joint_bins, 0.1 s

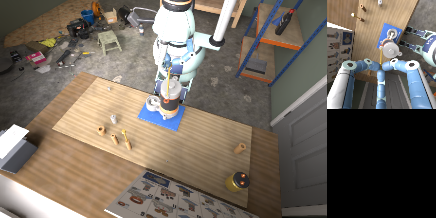R joints -15 7 89 -3 76 -154, 438 106 1146, 0 -2 -100, -98 19 -1, 7, tips 0 -12 132, 10 5 132, -10 5 132. Torso joints 251. Base. Camera 782 206 1438, -54 -17 -82, -36 93 4

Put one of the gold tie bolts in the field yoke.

128 128 129 128 127 128 0 128 128 128 128 128 128 128 128 128 128 128 128 128
